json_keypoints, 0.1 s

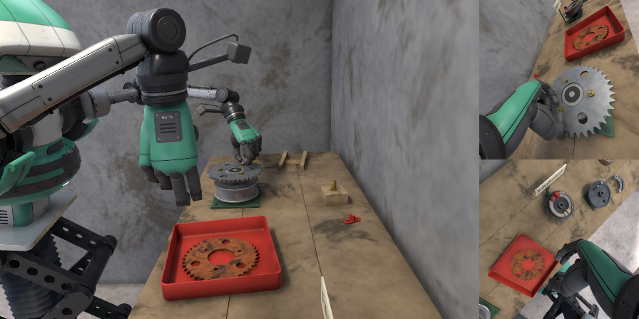R 449 -310 1059, 0 65 -76, -1 -76 -65, 39, tips 16 19 124, 24 74 125, 6 73 125, -10 40 66, -22 39 60. L 571 142 912, 0 0 -100, -40 92 0, 8, tips 18 -31 106, 18 -64 107, 6 -43 74, -10 -40 65, -21 -39 59. Base. Camera 496 -802 1249, 6 95 -32, 99 -9 -7
{"right": {"points": [448.9, -387.9, 1150.9, 449.3, -287.9, 1078.3, 448.7, -333.0, 1040.2], "thumb": [15.6, 19.5, 124.0], "index": [24.0, 73.6, 125.2], "middle": [6.2, 73.4, 125.1], "ring": [-10.1, 40.4, 65.8], "little": [-21.5, 39.0, 59.6]}, "left": {"points": [571.4, 142.8, 1031.5, 565.3, 155.0, 911.5, 576.5, 129.7, 911.5], "thumb": [17.5, -30.9, 105.9], "index": [17.7, -63.8, 106.8], "middle": [6.3, -43.3, 73.7], "ring": [-10.2, -40.1, 65.0], "little": [-21.4, -39.3, 58.6]}, "base": [0.0, 0.0, 0.000]}

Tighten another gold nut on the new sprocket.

{"right": {"points": [449.1, -388.1, 1150.5, 449.5, -288.1, 1078.0, 448.9, -333.1, 1039.9], "thumb": [15.5, 19.2, 124.1], "index": [24.0, 73.5, 125.2], "middle": [6.3, 73.4, 125.1], "ring": [-10.1, 40.2, 65.2], "little": [-20.6, 39.2, 59.4]}, "left": {"points": [571.8, 142.9, 1029.8, 565.1, 156.2, 909.8, 577.3, 128.8, 909.8], "thumb": [17.7, -28.9, 106.5], "index": [18.0, -64.5, 107.5], "middle": [6.3, -43.4, 74.1], "ring": [-9.9, -40.2, 65.8], "little": [-21.2, -39.2, 58.7]}}
